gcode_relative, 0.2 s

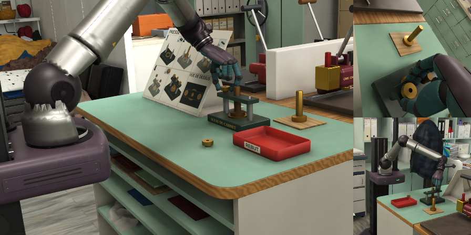R 601 233 108, 0 0 -100, 62 -79 0, 31, tips 15 24 125, 24 70 125, 6 70 125, -10 40 66, -21 39 59. Camera -53 -908 382, 38 89 -27, 91 -41 -7

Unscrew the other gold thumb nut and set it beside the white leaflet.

G4 P0
